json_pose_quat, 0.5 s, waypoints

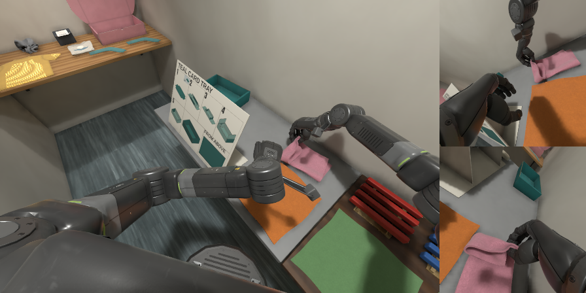R 603 -179 865, -4 -5 -100, 65 75 -6, 3, tips 16 41 123, 24 58 125, 4 59 125, -13 53 122, -28 55 110. L 403 -54 953, 28 4 -96, -95 15 -27, 40, tips 15 -19 124, 21 -74 125, 4 -75 125, -13 -75 121, -27 -76 109. Base. Head 14 52. Camera 69 17 1442, 59 15 -79, 24 -97 0
{"right": {"position": [0.603, -0.179, 0.865], "rotation": [0.013, -0.349, -0.937, 0.029], "gripper": 0.003, "thumb": [0.016, 0.041, 0.123], "index": [0.024, 0.058, 0.125], "middle": [0.004, 0.059, 0.125], "ring": [-0.013, 0.053, 0.122], "little": [-0.028, 0.055, 0.110]}, "left": {"position": [0.403, -0.054, 0.953], "rotation": [0.122, -0.646, 0.750, -0.075], "gripper": 0.040, "thumb": [0.015, -0.019, 0.124], "index": [0.021, -0.074, 0.125], "middle": [0.004, -0.075, 0.125], "ring": [-0.013, -0.075, 0.121], "little": [-0.027, -0.076, 0.109]}, "base": [0.000, 0.000, 0.000], "head": [0.245, 0.909]}

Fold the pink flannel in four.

{"right": {"position": [0.604, -0.178, 0.862], "rotation": [0.011, -0.349, -0.936, 0.033], "gripper": 0.000, "thumb": [0.019, 0.070, 0.108], "index": [0.020, 0.040, 0.117], "middle": [0.004, 0.049, 0.121]}, "left": {"position": [0.402, -0.055, 0.953], "thumb": [0.015, -0.020, 0.124], "middle": [0.004, -0.074, 0.125], "little": [-0.027, -0.077, 0.109]}}
